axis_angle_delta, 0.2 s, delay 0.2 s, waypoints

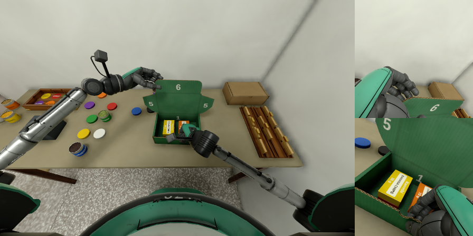R 360 -18 843, 1 27 -96, 100 0 1, 0, tips 16 43 123, 21 55 125, 4 55 124, -13 55 121, -27 53 109. L 504 74 1056, -1 -92 -39, -100 2 -2, 35, tips 15 -22 125, 21 -71 125, 4 -72 125, -13 -72 121, -28 -75 109. Base. Head 0 49. Camera 107 0 1346, 60 0 -80, 0 -100 0

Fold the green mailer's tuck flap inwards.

right position: -0.4 -0.2 -1.0; rotation: -0.72 0.69 -0.08 1.1; thumb: 0.2 2.4 -1.1; index: -0.1 -1.2 -0.6; middle: 0.0 -0.6 -0.2; ring: 0.0 -0.3 -0.1; little: 0.0 -0.1 0.0
left position: 0.0 -2.6 -1.0; rotation: 0.45 -0.50 0.74 0.6; gripper: 2.0; thumb: 0.1 -0.8 -0.1; index: 0.0 0.5 -0.1; middle: 0.0 0.3 0.0; ring: 0.0 0.2 0.0; little: 0.0 0.2 0.0
base: 0.0 -0.1 0.0
head: -0.2 0.0
